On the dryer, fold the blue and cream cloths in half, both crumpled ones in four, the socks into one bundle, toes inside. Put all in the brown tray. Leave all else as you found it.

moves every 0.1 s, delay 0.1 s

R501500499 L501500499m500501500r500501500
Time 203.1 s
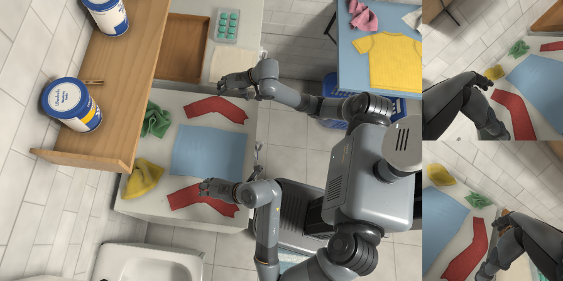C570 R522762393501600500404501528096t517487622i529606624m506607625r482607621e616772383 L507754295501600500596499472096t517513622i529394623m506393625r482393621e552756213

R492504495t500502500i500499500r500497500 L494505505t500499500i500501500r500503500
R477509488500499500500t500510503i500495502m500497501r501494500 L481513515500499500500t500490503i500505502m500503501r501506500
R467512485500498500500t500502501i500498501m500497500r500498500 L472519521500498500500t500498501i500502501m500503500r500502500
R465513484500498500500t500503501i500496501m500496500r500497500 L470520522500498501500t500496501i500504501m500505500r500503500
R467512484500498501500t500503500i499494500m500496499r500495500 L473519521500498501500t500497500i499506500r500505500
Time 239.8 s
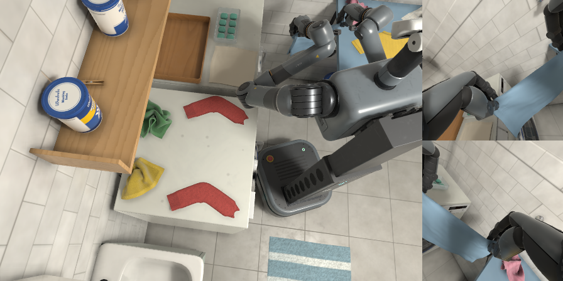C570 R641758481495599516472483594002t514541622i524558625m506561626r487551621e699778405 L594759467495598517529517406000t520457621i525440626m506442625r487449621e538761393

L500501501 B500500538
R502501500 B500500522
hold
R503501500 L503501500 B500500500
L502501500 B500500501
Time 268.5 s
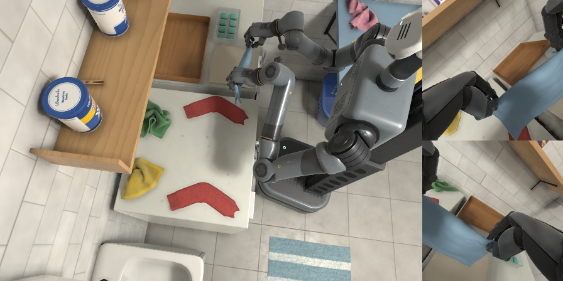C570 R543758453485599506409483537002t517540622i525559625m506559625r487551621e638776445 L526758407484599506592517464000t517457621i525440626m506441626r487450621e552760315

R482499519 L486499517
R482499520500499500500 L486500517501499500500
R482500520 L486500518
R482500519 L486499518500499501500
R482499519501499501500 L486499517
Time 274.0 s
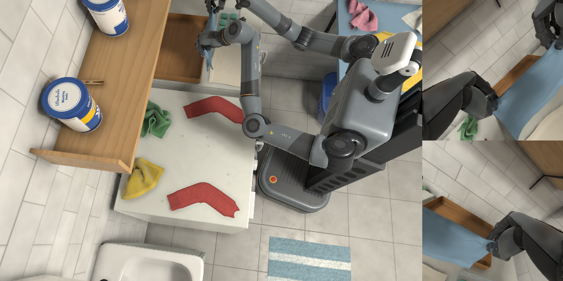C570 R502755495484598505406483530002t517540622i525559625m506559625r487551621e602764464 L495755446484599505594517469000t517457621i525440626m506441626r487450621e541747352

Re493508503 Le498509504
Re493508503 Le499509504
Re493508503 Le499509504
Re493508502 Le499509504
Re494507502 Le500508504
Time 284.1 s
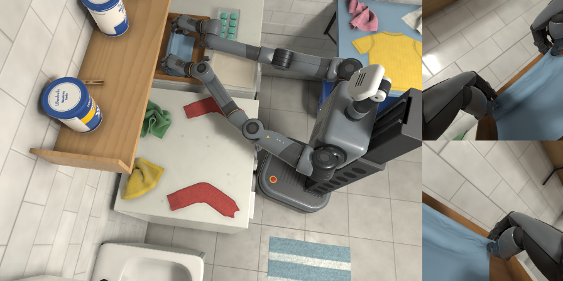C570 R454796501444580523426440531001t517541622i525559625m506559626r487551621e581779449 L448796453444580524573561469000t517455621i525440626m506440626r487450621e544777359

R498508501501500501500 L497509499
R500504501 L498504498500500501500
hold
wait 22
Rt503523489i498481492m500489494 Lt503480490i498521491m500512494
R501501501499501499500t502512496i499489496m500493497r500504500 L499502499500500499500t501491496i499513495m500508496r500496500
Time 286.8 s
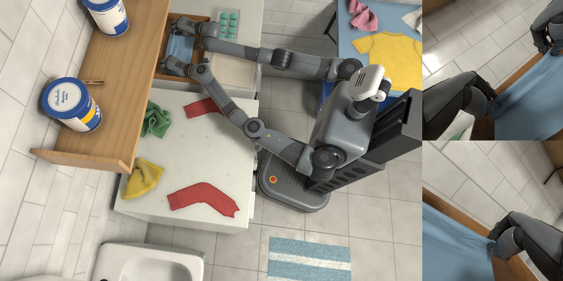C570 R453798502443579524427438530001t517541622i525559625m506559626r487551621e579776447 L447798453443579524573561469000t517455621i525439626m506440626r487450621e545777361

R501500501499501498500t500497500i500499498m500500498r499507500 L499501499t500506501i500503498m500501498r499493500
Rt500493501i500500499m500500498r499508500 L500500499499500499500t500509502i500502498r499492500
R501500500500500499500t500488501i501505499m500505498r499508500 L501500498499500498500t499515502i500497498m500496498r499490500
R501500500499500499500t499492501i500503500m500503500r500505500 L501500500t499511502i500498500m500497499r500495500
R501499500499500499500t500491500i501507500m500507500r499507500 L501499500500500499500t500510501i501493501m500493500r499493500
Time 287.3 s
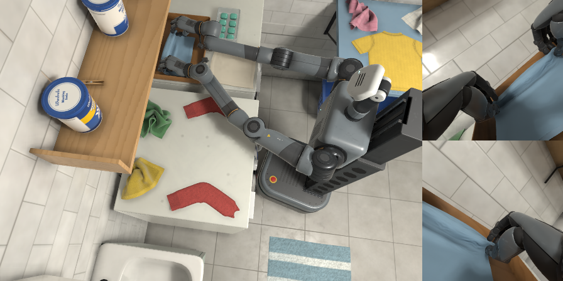C570 R454798502445580523426440531013t517532623i525561624m506561624r486560621e579775446 L447798452446581523574559469011t517467623i525439624m506439624r486439621e545777361

R501498500500500498500t500497500i500503500m500503500r500504500 L502498501499500499500t500502500i500497500m500497500r500497500
R501498499t500495500i501506500m500506500r499507500 L501498500t500504500i501493500m500494501r499493500
R501497499499500499500 L502498500500500498500
R502496500499499498500 L502496499499499497500
R503492500499499497500t500499500 L502493500499499497500i500499500
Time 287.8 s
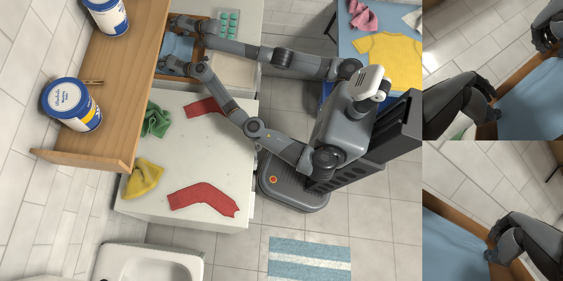C570 R454797502447582522424443532027t517525623i525568624m506568624r485569621e579775447 L448796453448582522576557468026t517474624i526431625m506432625r485431621e544776361

R505488500498499496500 L504489500499499497500
R506487500498499496500 L506486500498499496500
R506484499499498496500 L507483499498499496500
R507484499499498496500 L507483499499499496500
R508485499498499496500 L508485499499498496500
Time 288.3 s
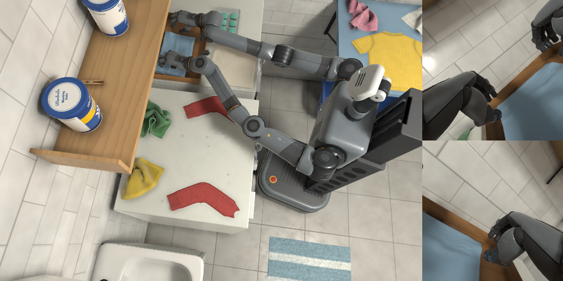C570 R457789502453586519420449531028t517525623i526569624m506569624r485569621e580775450 L451789452453586519580551468028t517475624i526431625m506431625r485431621e544772361

R508488498498499496500 L509487499498499497500
R509490498499498495500 L509490499498499496500
R510491497499496495500 L509492498498500495500
R512491496499495495500 L512492498498500494500
R513492496499495494500 L513492497498500494500
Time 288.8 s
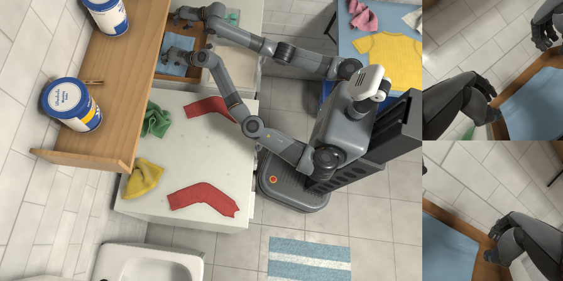C570 R462783500459590515414457529028t517525623i526569624m506569624r485569621e581774453 L456783451460590515584543467028t517475624i526431625m506431625r485431621e542769360

R515492496499495494500 L515492497498500495500
R516492495498495494500 L516493496498500495500
R517494494498495494500 L517493495498500494500
R519493494499495494500 L519493496498501494500
R521494494499495494500 L521494495497500494500e496496493
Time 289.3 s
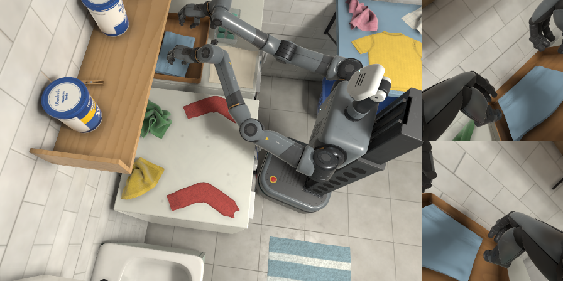C570 R471779497468594509408467521028t517525623i526569624m506569624r485569621e584776456 L465779449470595512588533466028t517475624i526431625m506431625r485431621e540768357

R522494493499495494500 L522495494497500494500
R522495492498495494500 L523494495498500495500
R524495492498495494500 L524495494498500494500
R525495492499495494500 L525495494498500494500
R527496491499495493500 L527497494498501494500
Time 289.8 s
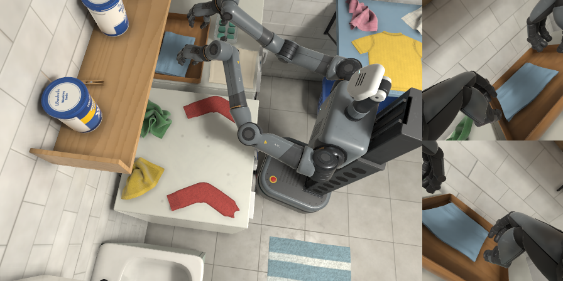C570 R484776493478597505403478513028t517525623i526569624m506569624r485569621e588780460 L477775446480598508591522464028t517475624i526431625m506431625r485430621e538768353

R528497490499495493500 L529497493498501494500
R528498490498495494500 L529498492497500494500
R529499489498495494500 L530499493497500494500
R529499490499496494500 L529500494498500494500
R518500494499497496500 L518499495
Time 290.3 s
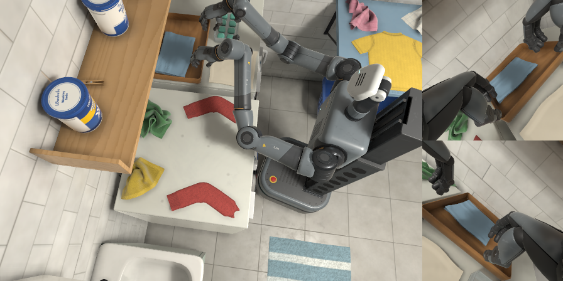C570 R500774488489599501401489505028t517525623i526569624m506569624r485569621e592786463 L494774442490599504592511463028t517475624i526431625m506431625r485430621e538771351

L506500498
R500502499
hold
hold
hold
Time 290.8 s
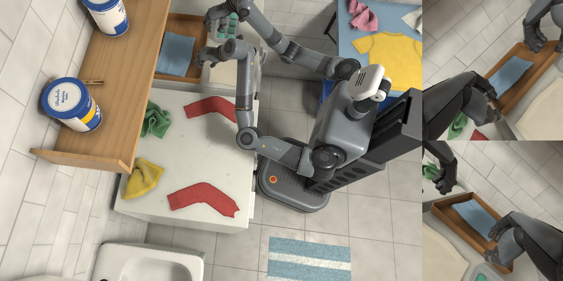C570 R503774487491600500400491503028t517525623i526569624m506569624r485569621e593787464 L497774441492600504592509463028t517475624i526431625m506431625r485430621e538772351

hold
R499500500
R498500501 L500501501
hold
R500501500
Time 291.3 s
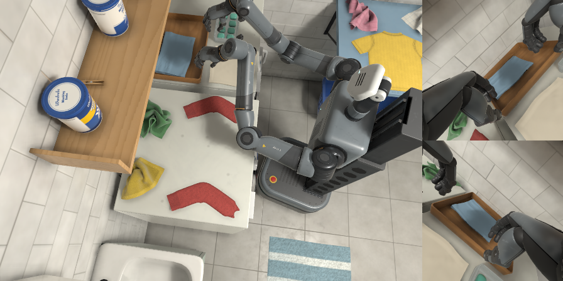C570 R503774487491600500400491503028t517525623i526569624m506569624r485569621e593787463 L497773441492600504592509463028t517475624i526431625m506431625r485430621e538772351

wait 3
Le499497497
hold
R500502499e502498499 L500501499e499495498
Re503497499 Le500495498
Re504496499 Le500494498
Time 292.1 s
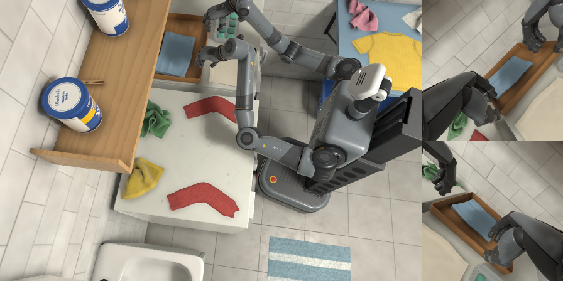C570 R503774487491600500400491503028t517525623i526569624m506569624r485569621e593786463 L497774441492600504592509463028t517475624i526431625m506431625r485430621e537771350

Re504496499 Le500494498
Re504494499 L500502500e500493497
Re505493499 Le501492497
Re505493498 Le501491497
Re506492498 Le501491497
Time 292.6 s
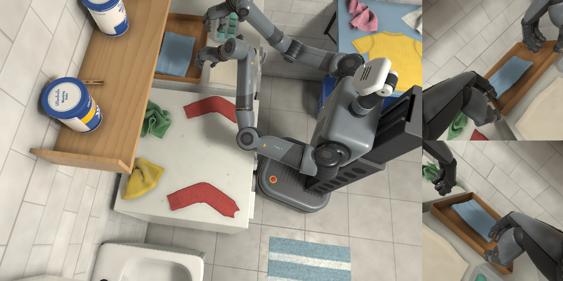C570 R503774487491600500400491503028t517525623i526569624m506569624r485569621e596783463 L496774441492600504592509463028t517475624i526431625m506431625r485430621e538768348

Re506492498 Le501490497
R500502500e506491497 Le501490497
Re506491497 Le502489497
Re506490498 Le502489497
Re506490498 L501502500e502489497
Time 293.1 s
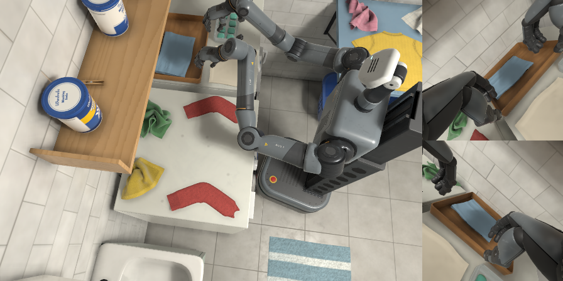C570 R503774487491600500400491503028t517525623i526569624m506569624r485569621e599779461 L496774441492600504593509463028t517475624i526431625m506431625r485430621e538762346

R501501501e506490497 Le502489497
Re506489497 Le502489497
R500501500e506489497 L500501499499500500500e502488497
Re506488497 Le502488497
Re506488497 Le503488497
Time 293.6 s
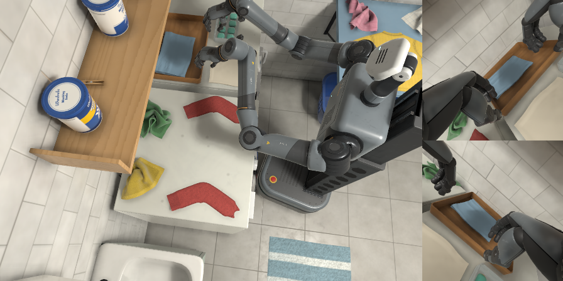C570 R503774487491600500400491503028t517525623i526569624m506569624r485569621e602773460 L497774441492600503593509463028t517475624i526431625m506431625r485430621e539757344

Re506488497 Le503488497
Re506488497 Le503488497
Re505488497 Le503488497
R500500500500501500500e504489497 Le502490498
Re503492498 Le502492498
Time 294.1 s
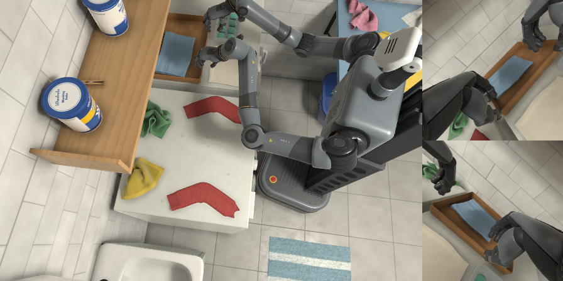C570 R503774487491600500400491503028t517525623i526569624m506569624r485569621e605767458 L497774441492600503593509463028t517475624i526431625m506431625r485430621e541750343

Re502493499 L500500500e501494499
Le501495499
hold
hold
hold
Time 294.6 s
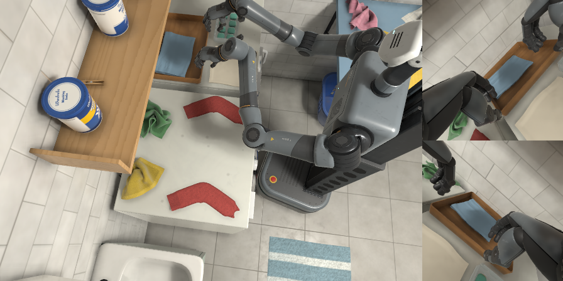C570 R503774487491600500400491503028t517525623i526569624m506569624r485569621e606764457 L497774441492600503593509463028t517475624i526431625m506431625r485430621e542747342

hold
R504508496501497499500 L505508501500501499500
R507516493501494498500 L510517501500502498500
R508520492500493498500 L512521501499502498500
R507519492500494498500 L511519502499502498500
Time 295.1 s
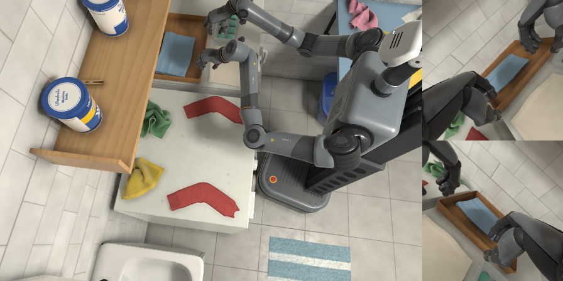C570 R505778485493600500400493498028t517525623i526569624m506569624r485569621e608765457 L499778441494600503592507461028t517475624i526431625m506431625r485430621e542749342

R507519492500494497500 L510519502499502498500
R506519493500493497500 L509518501499502498500
R505518494500493498500 L508518500499502498500
R505517495500494498500 L506517501499502498500
R503516497500494498500 L504516501499502498500e502500500
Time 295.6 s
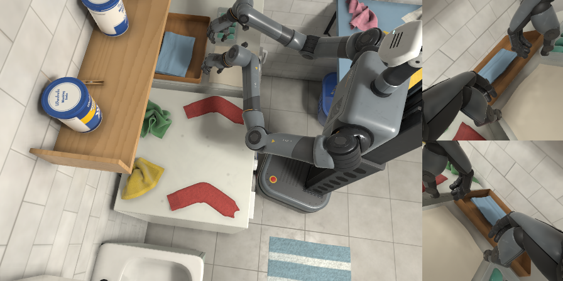C570 R508788481497600500401497486028t517525623i526569624m506569624r485569621e611768456 L504788442497600501591503458028t517475624i526431625m506431625r485430621e545753341

R502515498500494498500 L502515500499501498500
R501515499 L501515500500501498500
R500515500501499499500 L501515500
R500514500 L500513500500500500500
R500513500500500500500 L500512500
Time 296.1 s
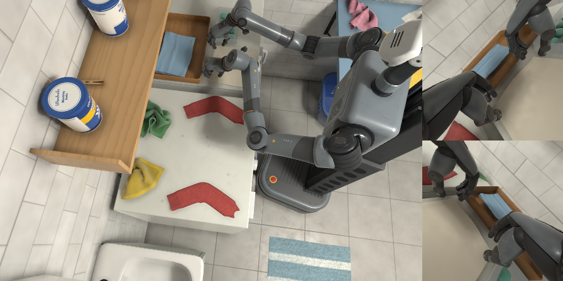C570 R509796480500600500402500479028t517525623i526569624m506569624r485569621e612768456 L505795442500600500590500456028t517475624i526431625m506431625r485430621e546754341

R500513500 L501513500
R500512500 L501513500
R500512500 L500512499
R500512500 L499511499
R501511500 L500510500
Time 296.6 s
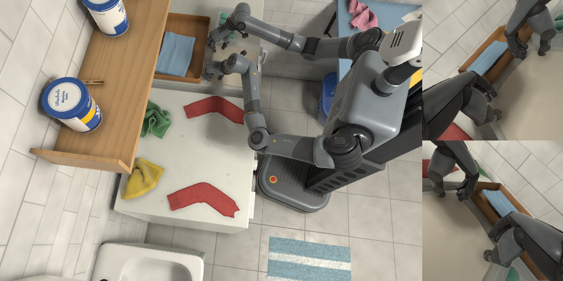C570 R509802480500600500402500479028t517525623i526569624m506569624r485569621e613769455 L505802442500600500590500456028t517475624i526431625m506431625r485430621e548756342

R501510500 L500509500
L500506500
R500503500
hold
Lm500499500
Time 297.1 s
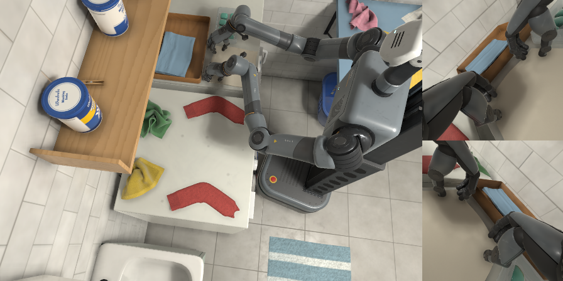C570 R509805480500600500402500479028t517525623i526569624m506569624r485569621e613769455 L505804442500600500590500456028t517475624i526431624m506431625r485430621e549757342

Rt500502500i500499500m500498500r500498500 Lt500498500i500502501m500502500r500503500
R500503500t501506499m500499500r500495500 Lt501495499i500502500m500502499r501506500
Rt502517496i499493498m500496499 Lt501488497i500505499m500504499
Rt503526491i499487496m500494498 Lt502483496i499508498m500505499r500505500
Rt502525491i499486496m500493498r500498500 Lt501485496i499508498m500505499
Rt502517493i499489497m500494498r500498500 Lt502481493i499512496m500506498
